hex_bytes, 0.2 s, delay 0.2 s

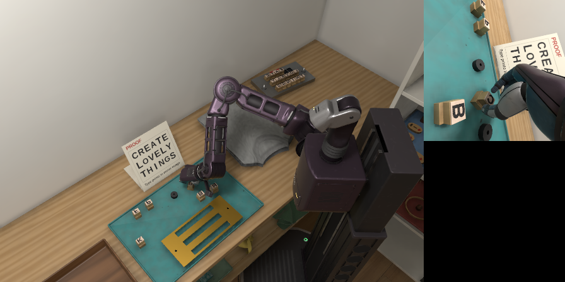R -74 1203 812, 5 95 31, -99 0 17, 14, tips 13 21 105, 13 59 105, 6 37 62, -8 34 55, -18 33 49. Base. Camera 1246, 0 76 65, 100 -1 0

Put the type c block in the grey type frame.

8037FA804800800800F6880283C8008017CF801800800800800800800800800800800800800
